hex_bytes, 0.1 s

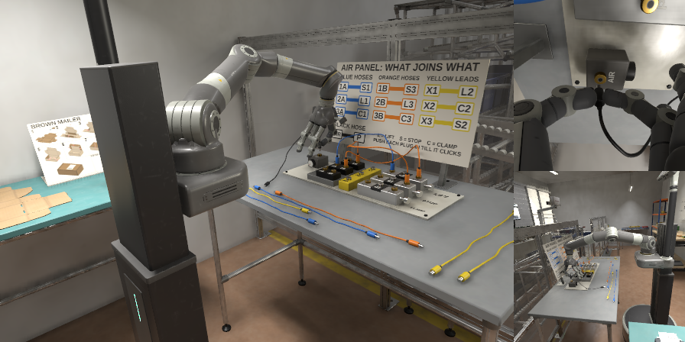R 234 424 1501, -12 98 16, -79 0 -61, 6, tips 0 -15 158, 30 95 176, 0 14 161, -30 95 176. Base. Camera 521, -3 32 95, 100 8 0

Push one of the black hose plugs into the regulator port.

800800800800800800FFF800800800800800800800800800800800800800800800
